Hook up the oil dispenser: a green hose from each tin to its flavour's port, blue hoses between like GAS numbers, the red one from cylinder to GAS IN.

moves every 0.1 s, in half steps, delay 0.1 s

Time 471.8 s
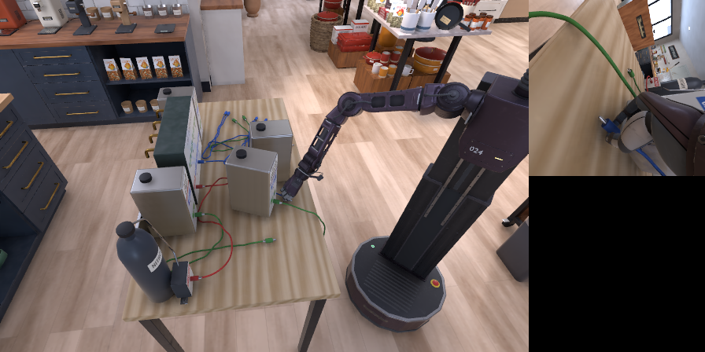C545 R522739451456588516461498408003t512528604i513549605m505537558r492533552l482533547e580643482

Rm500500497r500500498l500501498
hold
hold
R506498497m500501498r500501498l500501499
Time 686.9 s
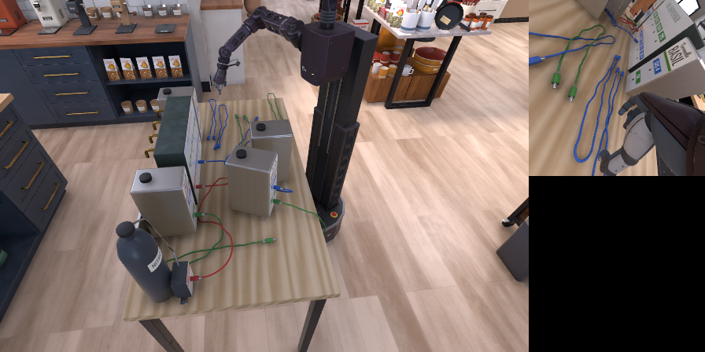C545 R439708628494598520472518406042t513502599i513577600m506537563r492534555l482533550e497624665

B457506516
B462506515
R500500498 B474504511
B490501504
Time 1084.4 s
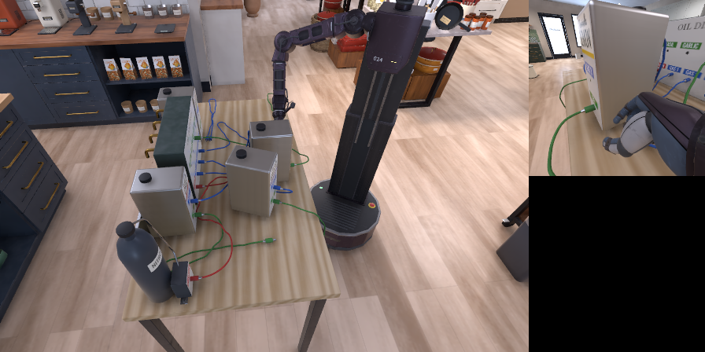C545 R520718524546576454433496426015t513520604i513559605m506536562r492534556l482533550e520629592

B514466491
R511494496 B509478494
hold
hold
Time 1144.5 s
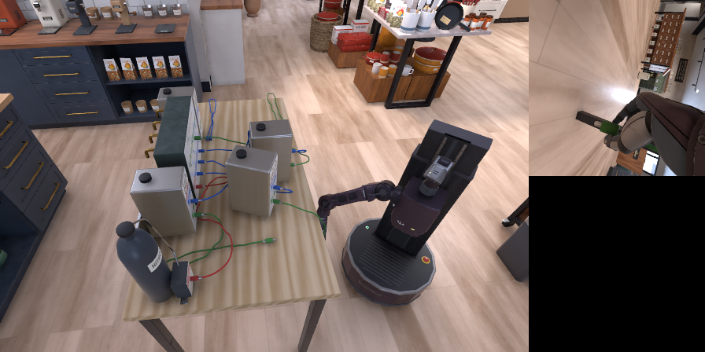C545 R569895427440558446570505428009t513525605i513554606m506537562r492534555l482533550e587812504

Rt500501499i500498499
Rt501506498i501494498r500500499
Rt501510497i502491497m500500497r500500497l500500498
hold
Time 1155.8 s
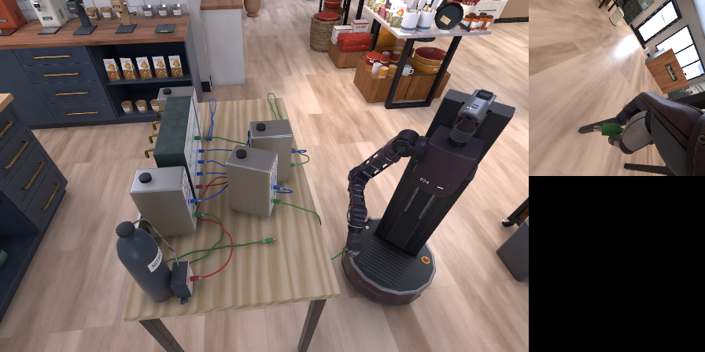C545 R597798417479598499503500400003t507528603i514550605m506538553r491535548l482535543e619762505

hold
hold
hold
hold
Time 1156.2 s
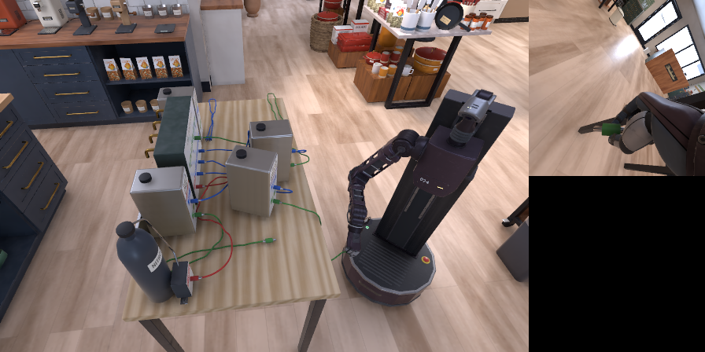C545 R597797417479598499503500400003t507528603i514550605m506538553r491535548l482535543e619762505

hold
hold
hold
hold
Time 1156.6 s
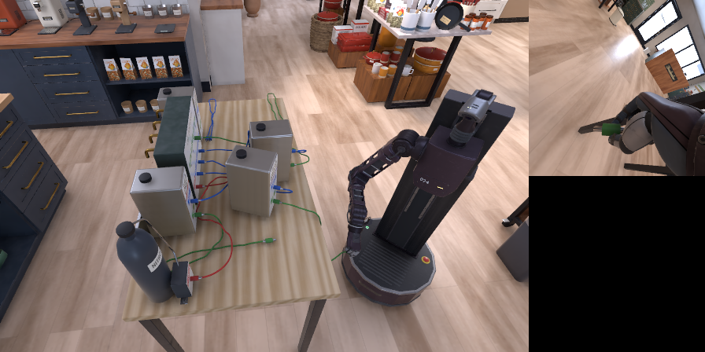C545 R597797417479598499503500400003t507528603i514550605m506538553r491535548l482535543e619762505

hold
hold
hold
hold
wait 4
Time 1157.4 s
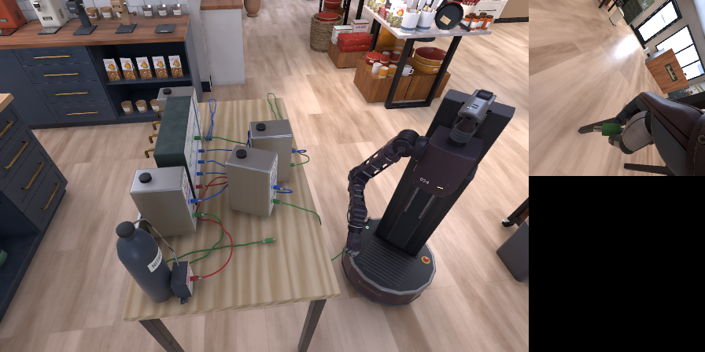C545 R597797417479598499503500400003t507528603i514550605m506538553r491535548l482535543e619762505

hold
R501498496499502496500
R503496493498504490500
R504496487495508485500
R505494483494510479500
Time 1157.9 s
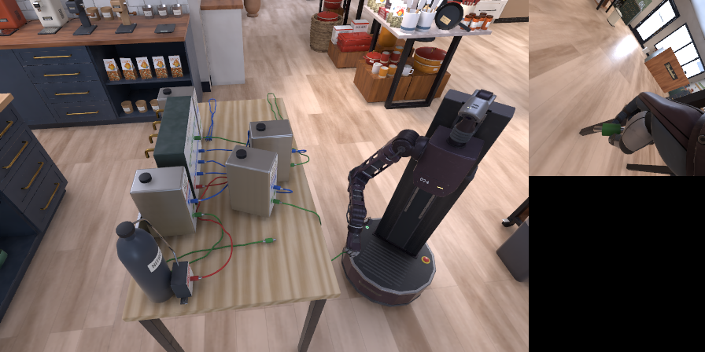C545 R597797417483599499501499400003t507528603i514550605m506538553r491535548l482535543e619762504

R504492479492514471500
R503492475489516465500
R505492471486522460500
R504490469485526456500
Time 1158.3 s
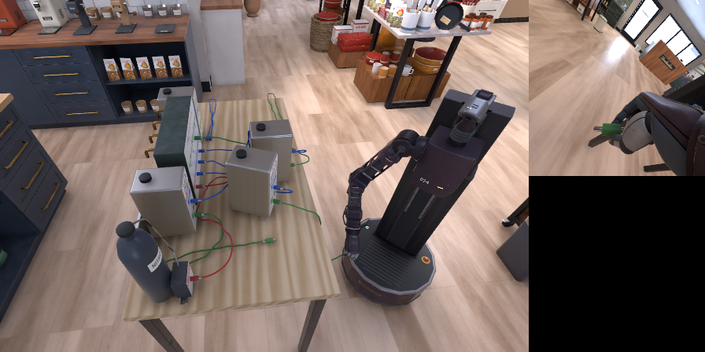C545 R598796412504600493490493401003t507528603i514550605m506538553r491535548l482535543e619763500

R504490469487530452500
R504492469487532452500
R503496471485534452500
R503496471485536456500
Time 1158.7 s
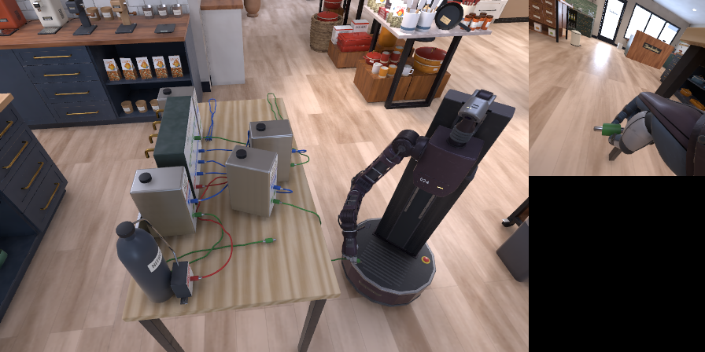C545 R600794405534592479467491406003t507528603i514550605m506538553r491535548l482535543e622765495

R501496475489534461500
R502496479492528467500
R501498484493524473500t510529487r500501499
R502500487494520479500
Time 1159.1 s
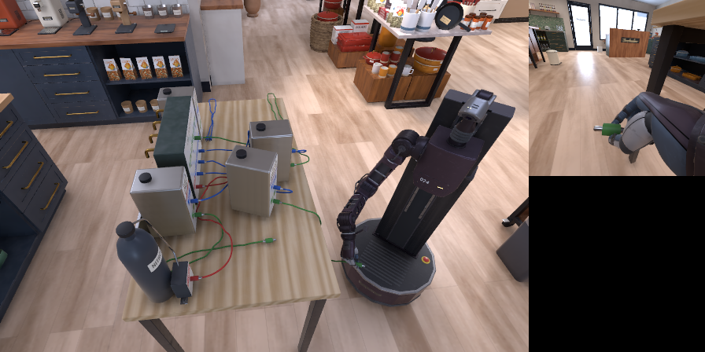C545 R600793400550578463445496417003t507528603i514550605m506538553r491535548l482535543e628767491

R502500489495514485500e504502501
R503498493496508491500e493498507
R501498496497504494500
hold
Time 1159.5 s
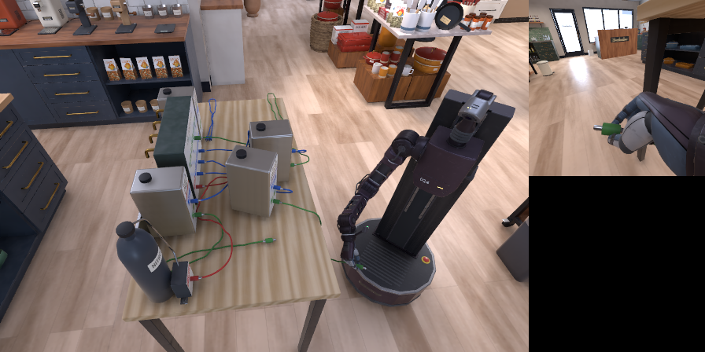C545 R601792398555571456438500422004t508528604i514550605m506538553r491536547l482535543e629768490

hold
hold
hold
hold
hold
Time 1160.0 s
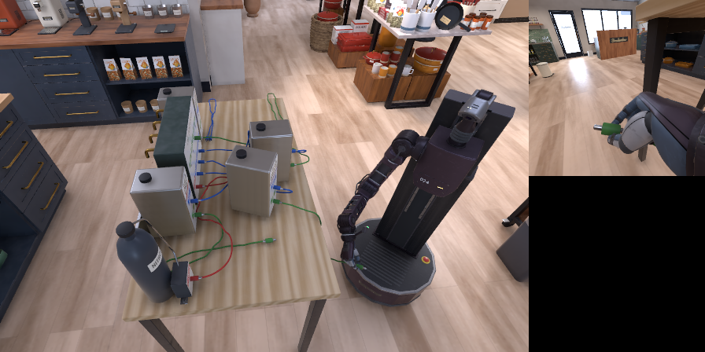C545 R601792398555571455437500422004t508528604i514550605m506538553r491536547l482535543e629768490

R500494500
R500488500e498486500
R500478500e498476500
R502472500e500468500
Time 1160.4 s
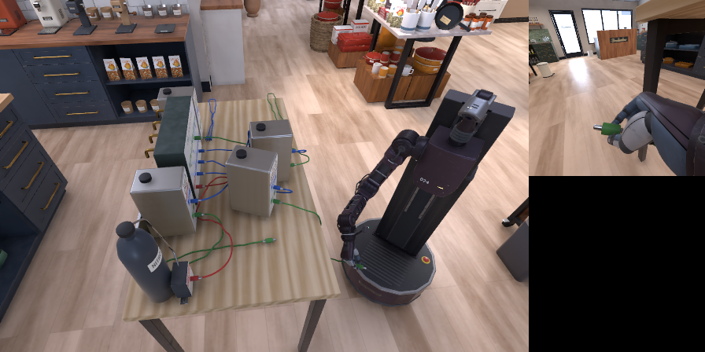C545 R601791398555571455437500422004t508528604i514550605m506538553r491536547l482535543e629767490

R502466500e500466500
R502458500e500460500
R502452500e498456500
R502446500e498454500
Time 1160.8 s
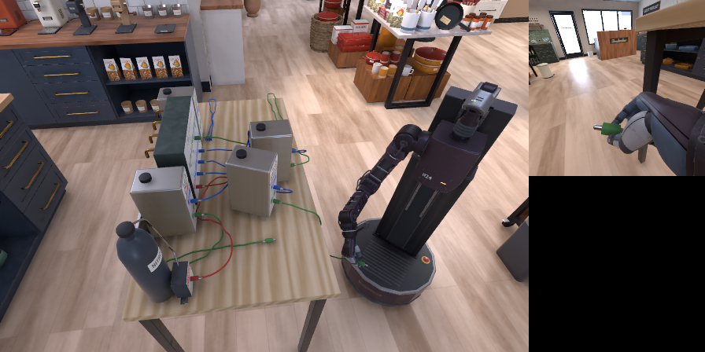C545 R601784398555571455437500422004t508528604i514550605m506538553r491536547l482535543e629760490

R502444500e498454500
R500450498e498454498
R500454498e498454498
R502456500e500456500
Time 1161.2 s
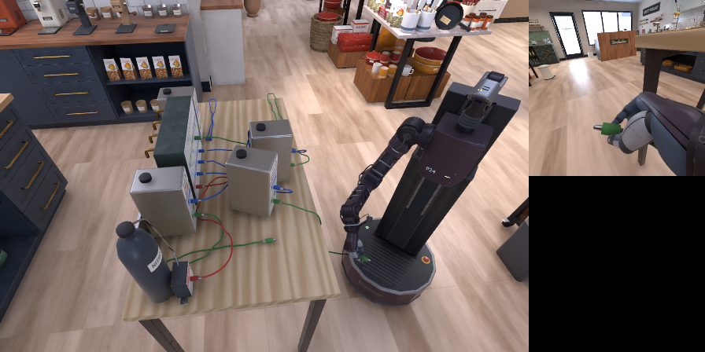C545 R601773398555571455437499422004t508528604i514550605m506538553r491536547l482535543e629751490

R502458500e500456500
R502460500e500456500
R502456500e500456500
R502456500e500456500
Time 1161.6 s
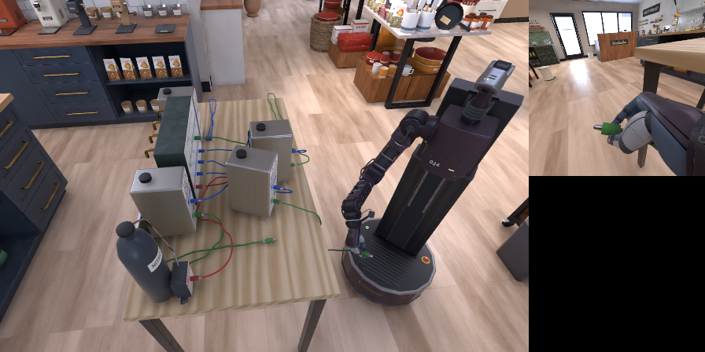C545 R601765398555571455437500422004t508528604i514550605m506538553r491536547l482535543e629742490

R502454500e500456500
R502456498e500456500
R500454498t507530486e498456500
R500456500e498456500
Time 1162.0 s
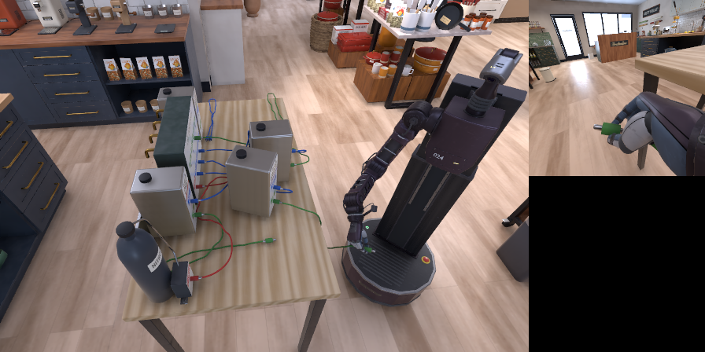C545 R601756398555571455437499422004t508528604i514550605m506538553r491536547l482535543e629733490

R502456500e500456500
R502458500e500456500
R502458500e500456500
R502456500e500456500
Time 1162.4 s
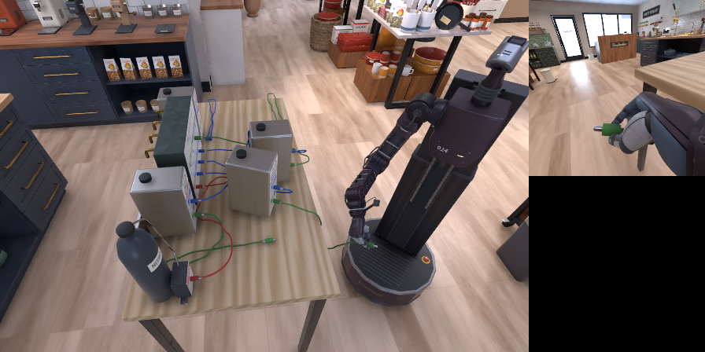C545 R601747398555571455437499422003t507528603i514550605m506538553r491536547l482535543e629724490

R502456500e500456500
R502456498e500456500
R502456500e498456500
R502456500e500456500
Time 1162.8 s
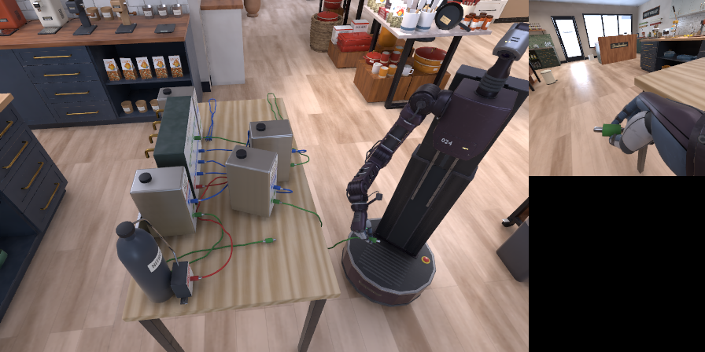C545 R601738398555571455437500422003t506528603i514549605m506538553r491536547l482535543e629715490

R502456500t511529487i505473486e500456500
R502454498e500456498
R500454498e498456500
R500454500e498456500
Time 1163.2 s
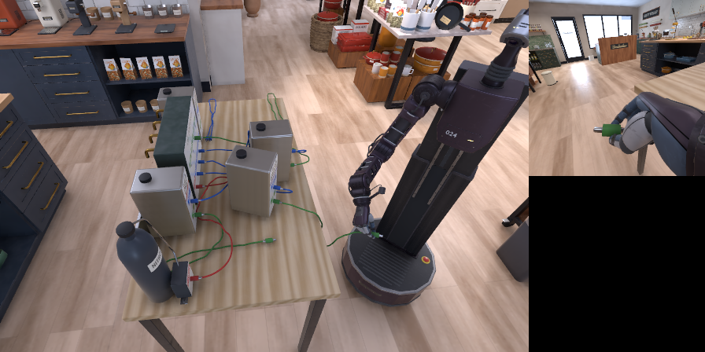C545 R601729398555571455437500422003t506528603i514549605m506538553r491536547l482535543e629706490

R502456500e500456500
R502458500e500456500
R502458500e500456500
R502456500e500456500
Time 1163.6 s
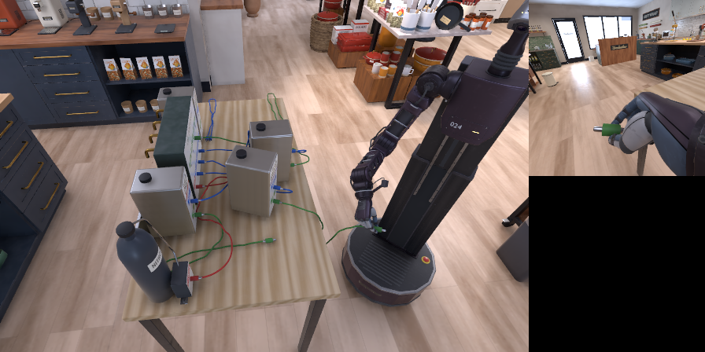C545 R601720398555571455437499422003t507528603i514549605m506538553r491536547l482535543e629697490

R502454500e500456500
R502458498e500456500
R502458498e500456500
R502460500e500456500
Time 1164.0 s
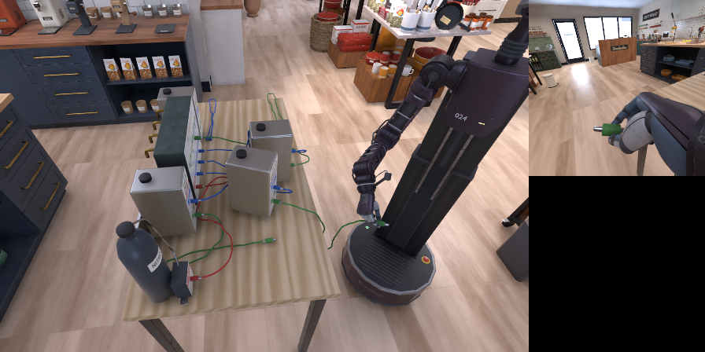C545 R601711398555571455437500422003t507528603i514549605m506538553r491536547l482535543e629688490

R502466500e502456500
R502472500e502464500
R502480498e500476500
R502488500e498488500
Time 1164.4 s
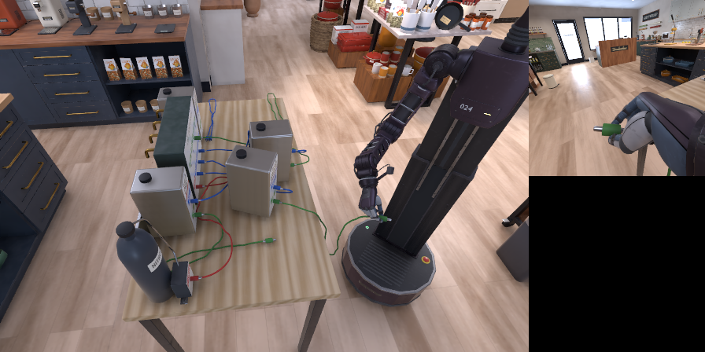C545 R601704398555571455437499422003t507528603i514549605m506538553r491536547l482535543e629679490

hold
hold
Rt510530486
hold
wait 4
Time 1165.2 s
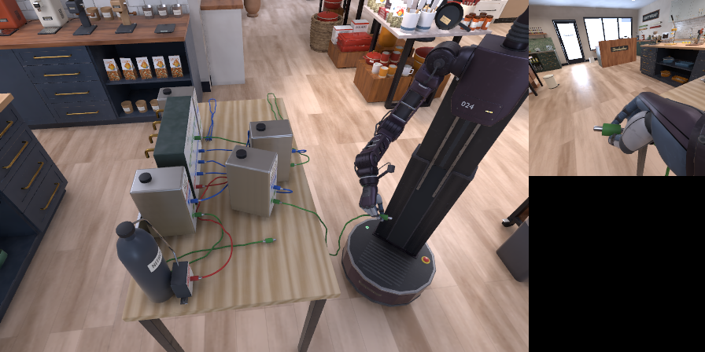C545 R601702398555571455437500422003t507528603i514549605m506538553r491536547l482535543e629678490

R502498498
R501494494
R500484488502498500500e481494496
R496470478504498497500e462488491
R490454471505498495500e444482486
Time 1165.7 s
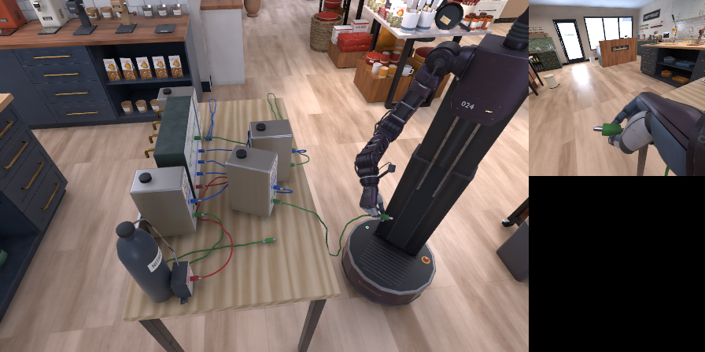C545 R600700396556571456438500422003t507528603i514549605m506538553r491536547l482535543e628677490

R489442465507498495500e430474483
R489432463509498494500e415462482
R489424463511500492500e402448480
R486420468512502490500e395434483
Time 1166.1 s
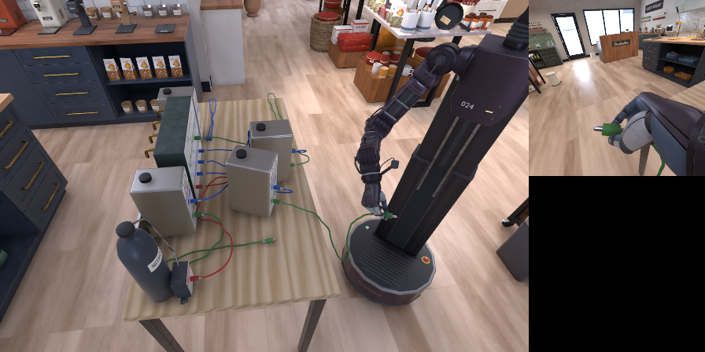C545 R598688390559571461439507421003t507528603i514549605m506538553r491536547l482535543e614672487

R480420479516506487500e390418490
R470424493517514484500e393402502
R456426513519524482500e394382520
R437436534519536482500e406372542
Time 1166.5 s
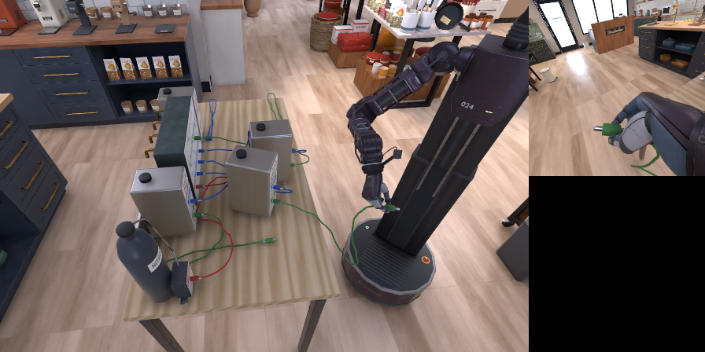C545 R593673386563569464435522427003t507528603i514549605m506538553r491536547l482535543e592656484

R421444558518546478500e426370561
R407450577516558477500t511530486e446368578
R400456595514568475500e468374588
R397458613511576473500e491386600
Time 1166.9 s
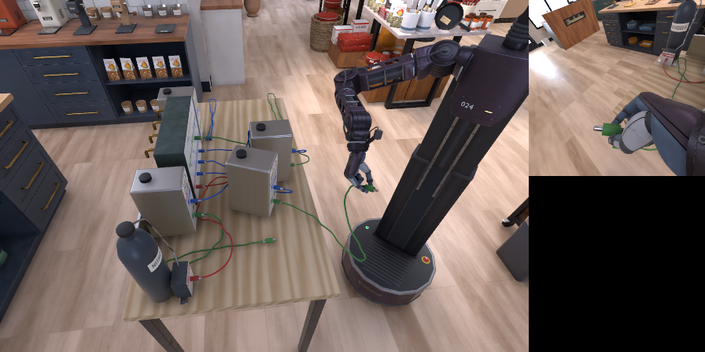C545 R575662398558565451419540457003t507528604i514550605m506538553r491536547l482535543e577630496

R401462629507582474500e510400606
R412468635503586475500e524416605
R426476634500586478500e538442601
R445486627496580480500e544464589
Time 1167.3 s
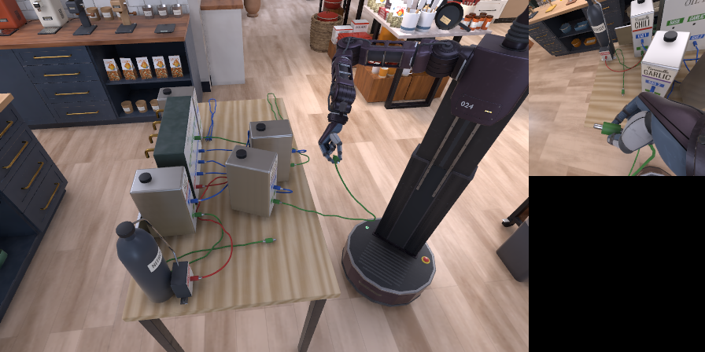C545 R554655424532558425418557508004t509528604i514550605m506538553r491536547l482535543e578609517

R463494613495572483500e545476573
R476500596493564487500
R485506580494554489500
R494508562497544493500
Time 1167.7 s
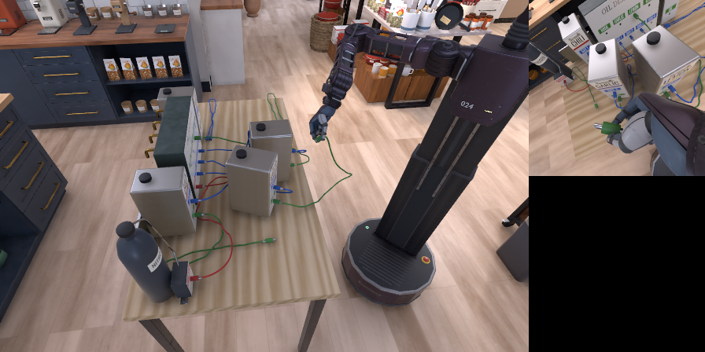C545 R545654447498552415438566542004t510528604i514550605m506538553r491536547l482535543e587603533

R497508547497534494500
R500506531497524496500
R501504516498514498500
R503502506500506498500t507530486
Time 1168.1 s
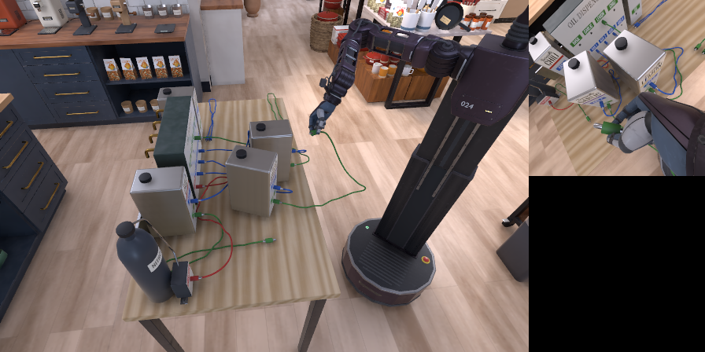C545 R544655456481550416451570552004t510528604i514550605m506538553r491536547l482535543e591601539

hold
hold
hold
hold
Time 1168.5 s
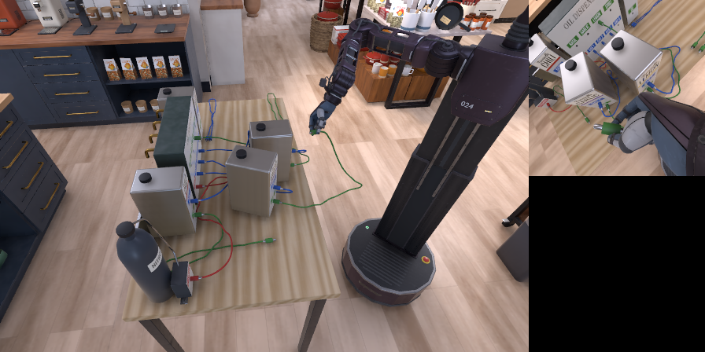C545 R544655456481550416452570553003t509528604i514550605m506538553r491536547l482535543e592600539

hold
hold
hold
hold
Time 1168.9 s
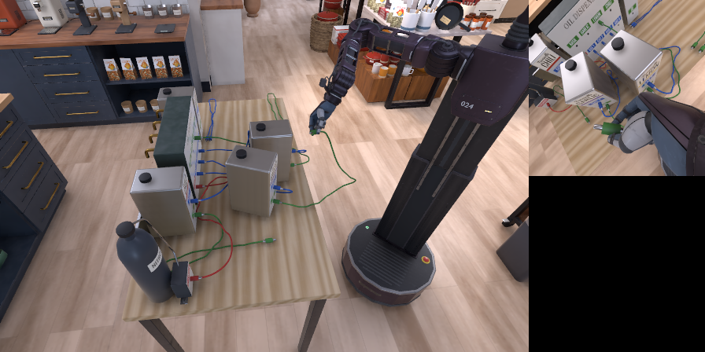C545 R544655456481550416452570553003t508528604i514550605m506538553r491536547l482535543e592600539

hold
hold
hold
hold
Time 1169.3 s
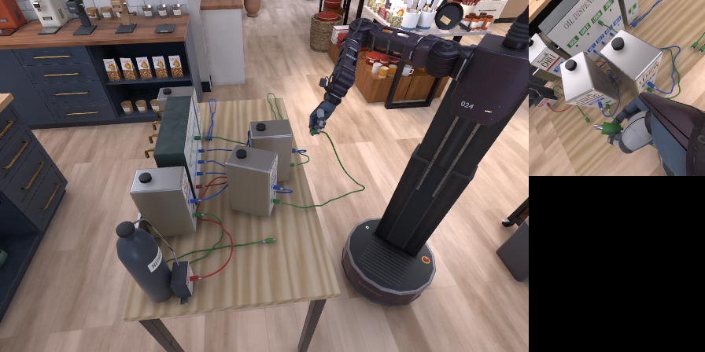C545 R544655456481550416452570553003t508528604i514550605m506538553r491536547l482535543e592600539

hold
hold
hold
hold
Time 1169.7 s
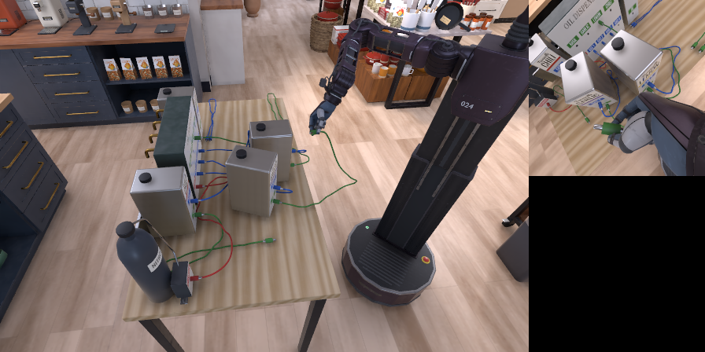C545 R544655456481550416452570553003t508528604i514550605m506538553r491536547l482535543e592600539

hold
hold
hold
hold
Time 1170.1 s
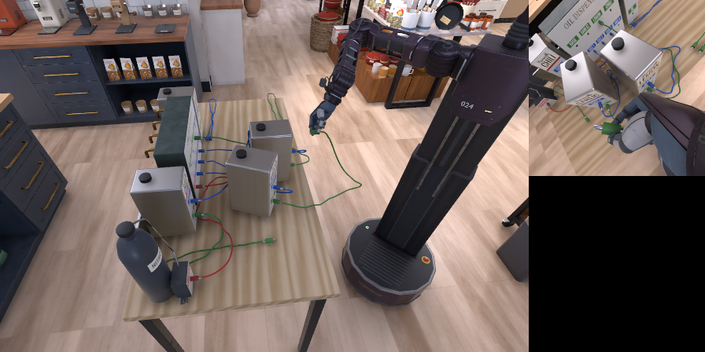C545 R544655456481550416452570553003t508528604i514550605m506538553r491536547l482535543e592600539

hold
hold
Rt507529486i505471485
hold
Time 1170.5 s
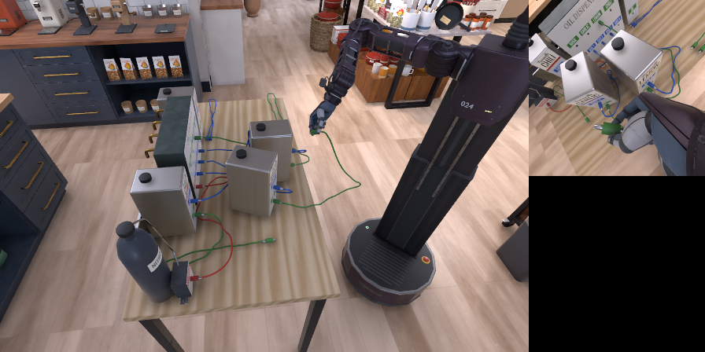C545 R544655456481550416452570553003t508528604i514550605m506538553r491536547l482535543e592600539

hold
hold
hold
hold
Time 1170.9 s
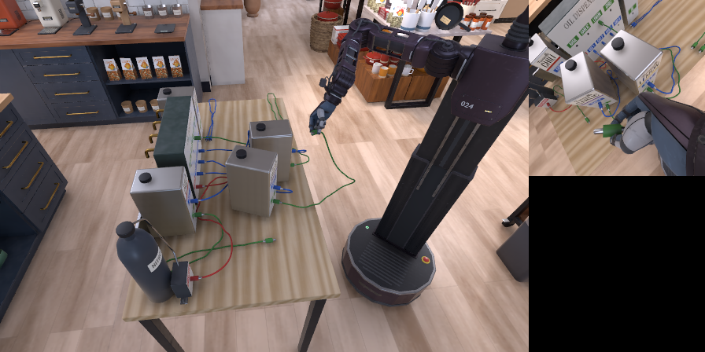C545 R544655456481550416452570553002t505529603i514549605m506538553r491536547l482535543e592600539

Rt513528487
hold
hold
hold
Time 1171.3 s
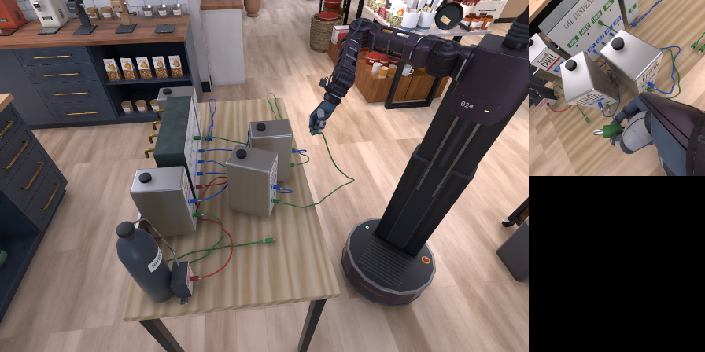C545 R544655456481550416452570553002t505529603i514549605m506538553r491536547l482535543e592600539

hold
hold
hold
Rt514529486i505473485
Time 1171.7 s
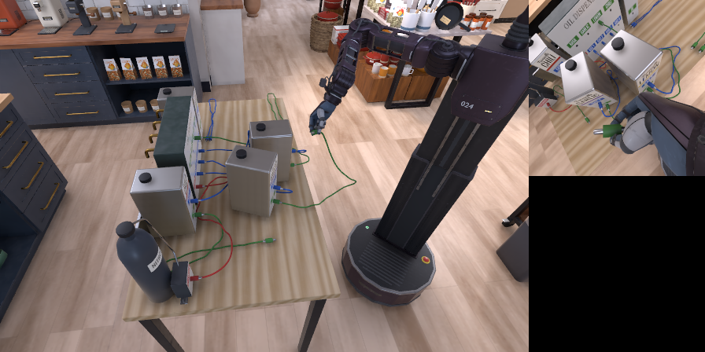C545 R544655456481550416452570553002t505529603i514549605m506538553r491536547l482535543e592600539

hold
hold
hold
hold
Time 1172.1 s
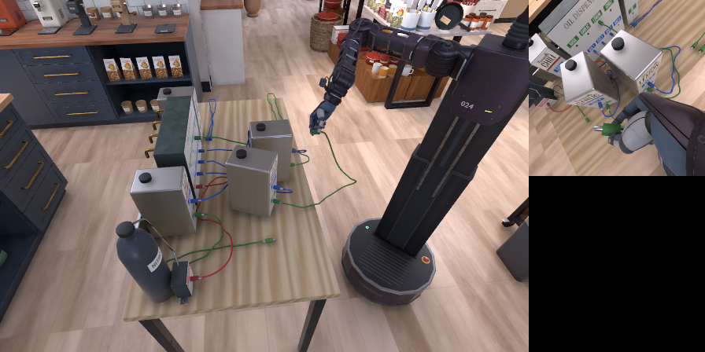C545 R544655456481550416452570553003t508528604i513549605m506538553r491536547l482535543e592600539

hold
hold
Rt507530485
Rt503522489i504480488
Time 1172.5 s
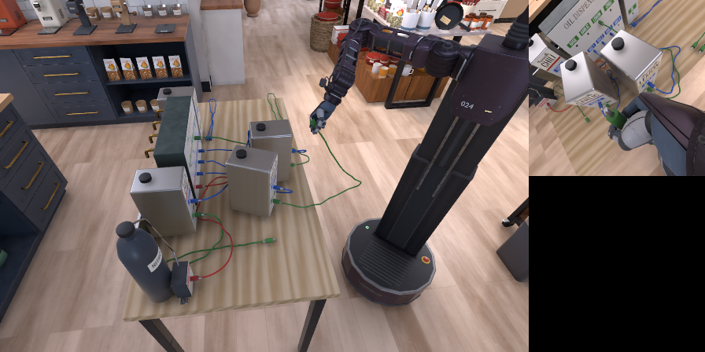C545 R544655456481550416452570553000t513535602i515542603m506538553r491536547l482535543e592600539

Rt503520491i504481490m500500499
Rt503512496i502489495
Rt503508498i501492497
Rt504507498i501493497
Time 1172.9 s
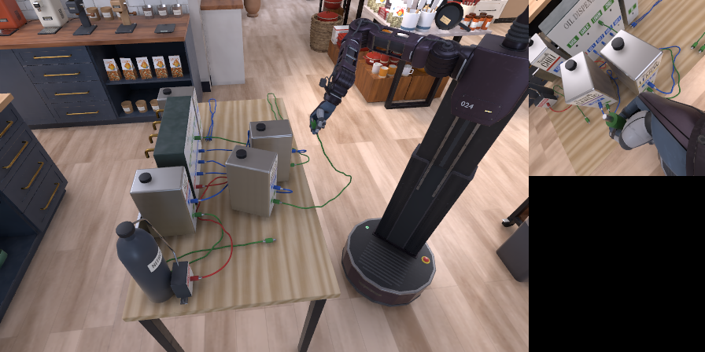C545 R544655456481550416452570553000t511536602i515542603m506538552r491536547l482535543e592600539

Rt503509497i501491497
hold
hold
Rt502510496
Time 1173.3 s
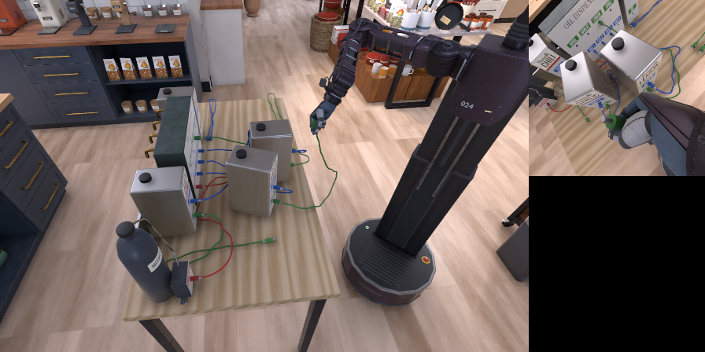C545 R544655456481550416452570553000t512535603i515542604m506538552r491536547l482535543e592600539

Ri501490495
hold
hold
hold
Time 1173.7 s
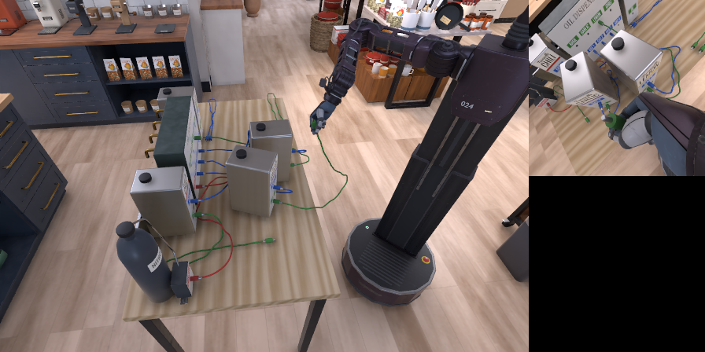C545 R544655456481550416452570553000t511535603i514542604m506538552r491536547l482535543e592600539

hold
hold
hold
hold
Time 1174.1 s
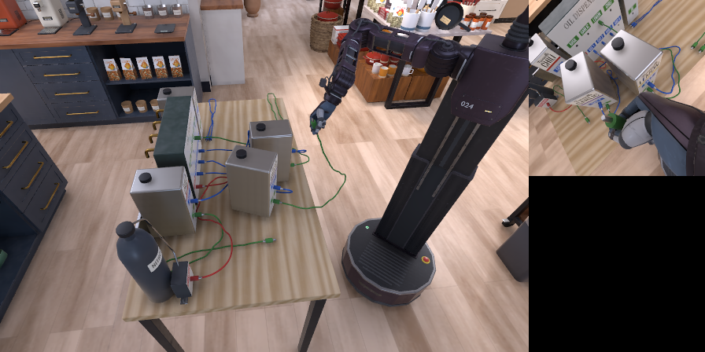C545 R544655456481550416452570553000t511535603i514542604m506538552r491536547l482535543e592600539

hold
hold
hold
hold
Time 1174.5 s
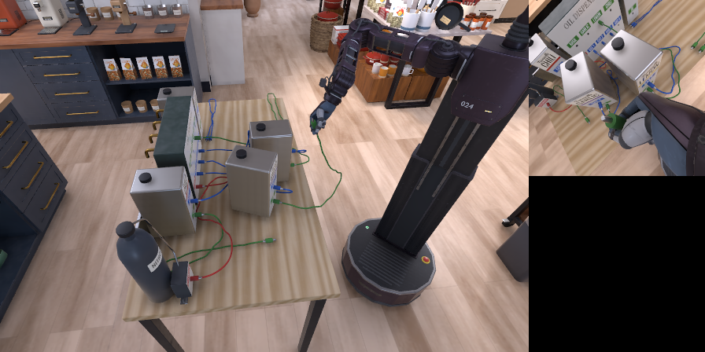C545 R544655456481550416452570553000t511535603i514542604m506538552r491536547l482535543e592600539

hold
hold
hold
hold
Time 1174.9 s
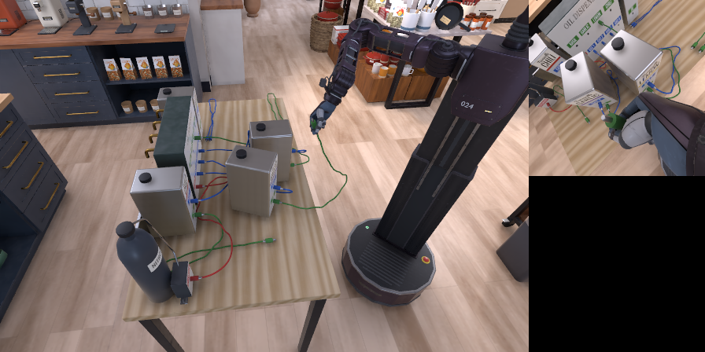C545 R544655456481550416452570553000t511535603i514542604m506538552r491536547l482535543e592600539

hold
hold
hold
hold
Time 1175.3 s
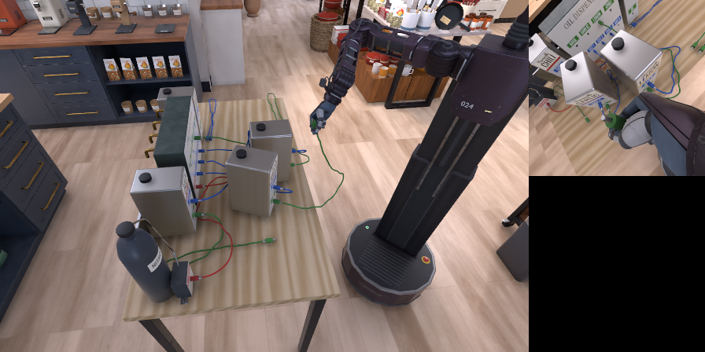C545 R544655456481550416452570553000t511535603i514542604m506538552r491536547l482535543e592600539

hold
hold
B505498497
B515495492
